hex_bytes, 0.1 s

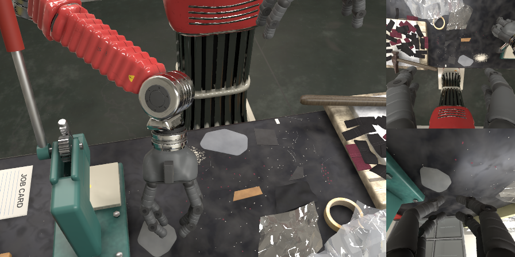R -44 610 308, 1 84 -54, 100 -1 1, 20, tips 18 -18 146, 18 18 147, -18 17 147, -18 -17 147. L 184 334 527, 0 100 0, -98 0 -18, 126, tips 18 74 147, 18 -74 147, -18 -74 147, -18 74 147. Camera 682, -1 75 66, 100 1 0

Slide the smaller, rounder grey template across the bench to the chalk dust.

7CA7A084C8327F9839D6D800800800800800800800800800800800800800800800800800800000800800800800800800800800800800800800
